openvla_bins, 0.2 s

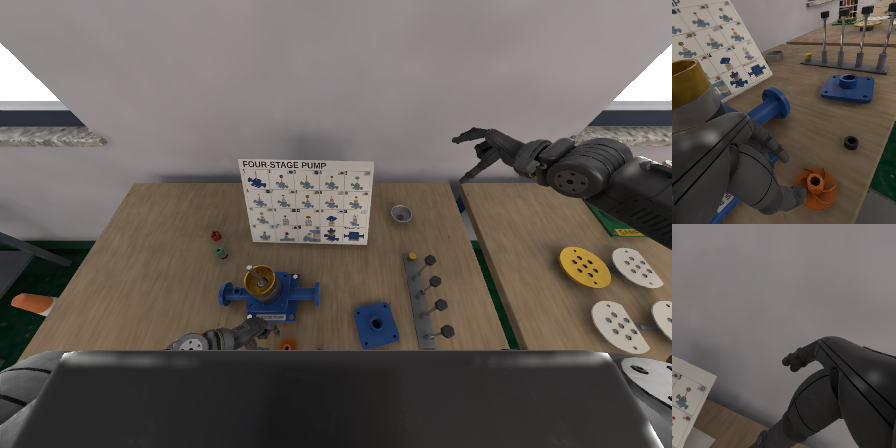R 282 -146 504, -50 19 85, 0 -98 22, 81, tips 12 -10 103, 20 87 105, 6 89 105, -9 34 55, -18 33 50. L -171 311 592, 43 68 59, -50 73 -47, 17, tips 12 -18 105, 13 -60 105, 5 -37 62, -8 -34 56, -18 -33 50. Base. Head 0 57. Camera 1537, 0 -54 -84

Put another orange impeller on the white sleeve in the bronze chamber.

128 128 128 128 128 128 255 128 128 128 128 128 128 128 128 128 128 128 128 128 128 128 135 136 138 130 128 128 54 128 128 128 128 128 128 128 128 128 128 128 128 128 128 128 128 128 128 128 128
